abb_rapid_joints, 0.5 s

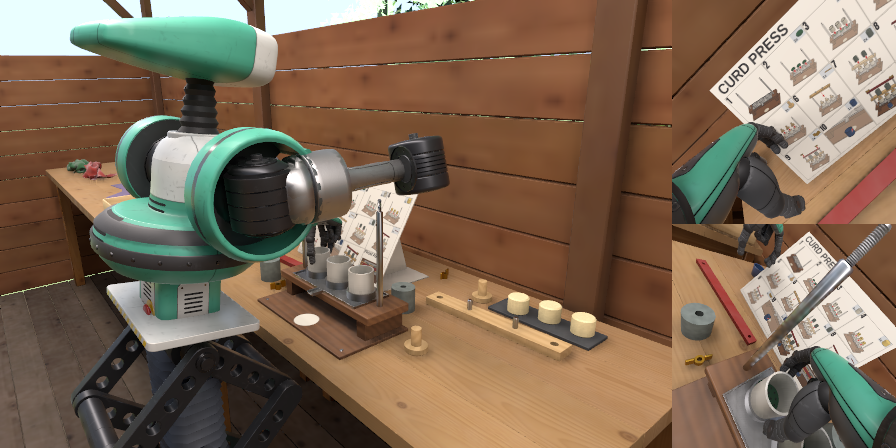R joints 102 10 -104 113 -130 68 -95, 384 141 129, 0 0 -100, 87 50 0, 69, tips 15 5 124, 24 88 126, 6 89 126, -10 40 61, -22 40 55. L joints 43 88 -41 97 87 -47 1, 513 462 152, 0 0 -100, -99 14 0, 69, tips 15 -5 125, 23 -89 125, 6 -89 126, -10 -40 66, -22 -39 59. Torso joints 235. Base. Camera -267 -839 553, 56 78 -28, 81 -59 -3
T_ROB_R: MoveAbsJ [101.5,9.7,-104.4,112.6,-130.2,68.1,-95.0], vmax, fine, tool0;
T_ROB_R: g_MoveTo 68.6;
T_ROB_R: Set_thumb [14.7,4.8,124.4];
T_ROB_R: Set_index [23.6,88.2,125.5];
T_ROB_R: Set_middle [6.4,88.6,125.6];
T_ROB_R: Set_ring [-9.9,40.2,61.3];
T_ROB_R: Set_little [-21.9,39.7,55.3];
T_ROB_L: MoveAbsJ [42.6,88.0,-40.9,97.4,87.1,-47.1,0.6], vmax, fine, tool0;
T_ROB_L: g_MoveTo 68.7;
T_ROB_L: Set_thumb [15.2,-4.8,124.5];
T_ROB_L: Set_index [23.4,-88.5,125.3];
T_ROB_L: Set_middle [6.2,-88.5,125.6];
T_ROB_L: Set_ring [-9.8,-40.2,65.7];
T_ROB_L: Set_little [-21.5,-39.1,59.3];
Set_torso [235.3];
Set_base [0.0,0.0,0.0];

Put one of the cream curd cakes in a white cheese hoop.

T_ROB_R: MoveAbsJ [103.0,11.9,-103.3,113.8,-128.2,68.0,-96.7], vmax, fine, tool0;
T_ROB_R: g_MoveTo 69.3;
T_ROB_R: Set_thumb [14.8,4.3,124.4];
T_ROB_R: Set_index [23.5,88.4,125.5];
T_ROB_R: Set_middle [6.3,88.8,125.6];
T_ROB_R: Set_ring [-9.9,40.2,65.2];
T_ROB_R: Set_little [-21.2,39.1,59.3];
T_ROB_L: MoveAbsJ [42.6,88.0,-40.9,97.5,87.0,-47.1,0.7], vmax, fine, tool0;
T_ROB_L: g_MoveTo 69.0;
T_ROB_L: Set_thumb [15.2,-4.9,124.6];
T_ROB_L: Set_middle [6.2,-88.7,125.6];
T_ROB_L: Set_ring [-9.8,-40.1,65.1];
T_ROB_L: Set_little [-20.9,-39.5,59.4];
